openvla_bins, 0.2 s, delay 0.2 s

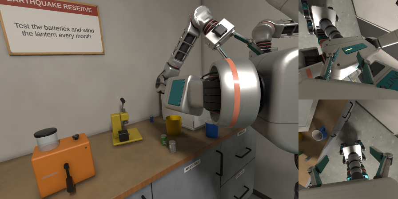R 566 -71 734, 8 98 19, 98 -4 -22, 144. L 370 -150 539, 59 75 -31, 71 -66 -25, 68. Camera 440, -8 -98 -19

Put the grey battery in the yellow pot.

128 128 128 128 128 128 255 135 161 154 145 120 156 121
